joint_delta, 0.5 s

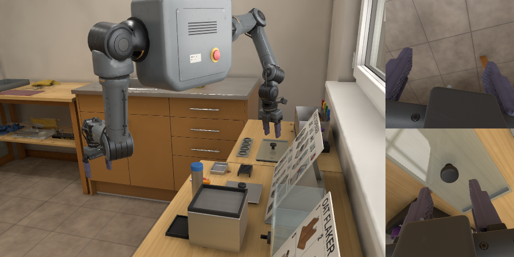R joints 126 74 111 128 38 -34 -4, -56 -515 93, -2 -21 -98, 100 -9 0, 50. L joints 6 -2 -19 83 3 -90 16, 450 111 -13, 0 0 -100, 0 -100 0, 94. Torso joints 478. Base. Camera -783 802 613, 65 -69 -31, -74 -68 -4

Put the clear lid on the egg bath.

R522579557417402503527500 B500500500
